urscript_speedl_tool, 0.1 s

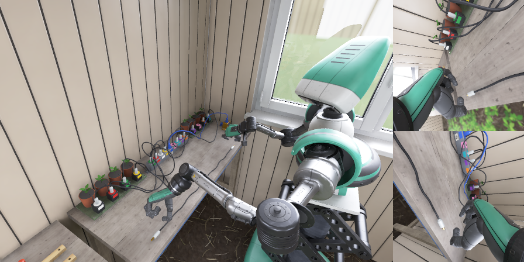R 236 674 1068, 21 83 51, -94 4 33, 18, tips 17 24 107, 17 70 108, 6 43 74, -10 40 66, -21 39 59. L -121 673 499, -9 84 -54, 96 -7 -28, 18, tips 17 -24 107, 17 -70 108, 6 -44 74, -10 -40 66, -22 -39 60. Base. Camera 734, 2 50 87, 100 -3 0

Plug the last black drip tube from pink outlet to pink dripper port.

speedl(in_tool([0.016, -0.005, 0.010, 0.00, 0.00, 0.00]), a=5) # right
rq_move(208) # right
set_thumb([0.000, 0.000, 0.000]) # right
set_index([0.000, 0.000, 0.000]) # right
set_middle([0.000, 0.000, 0.000]) # right
set_ring([0.000, 0.000, 0.000]) # right
set_little([0.000, 0.000, 0.000]) # right
speedl(in_tool([-0.010, 0.003, 0.026, 0.03, -0.07, 0.04]), a=5) # left
rq_move(205) # left
set_thumb([0.000, 0.000, 0.000]) # left
set_index([0.000, 0.000, 0.000]) # left
set_middle([0.000, 0.000, 0.000]) # left
set_ring([0.000, 0.000, 0.000]) # left
set_little([0.000, 0.000, 0.000]) # left
set_base([0.000, 0.000, 0.00])
